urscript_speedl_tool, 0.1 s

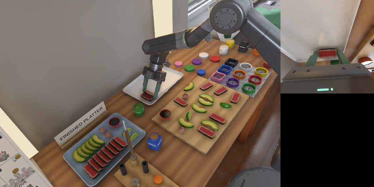R -32 666 747, -31 89 -34, 74 0 -67, 64. Base. Camera 693, -8 67 74, 99 12 0

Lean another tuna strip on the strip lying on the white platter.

speedl(in_tool([0.000, 0.000, 0.000, 0.00, 0.00, 0.00]), a=5)
rq_move(71)
set_base([0.000, 0.000, 0.00])
